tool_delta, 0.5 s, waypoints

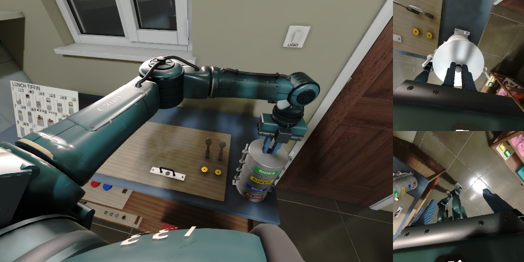R 449 237 0, -1 100 0, 62 1 -78, 110. L 231 380 324, 0 100 0, 98 0 -21, 15. Base. Head 23 43. Camera 617, 0 68 73, 100 0 0

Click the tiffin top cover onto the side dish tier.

R502499501499500498500 L500499501500499500512 B500500500 E499500
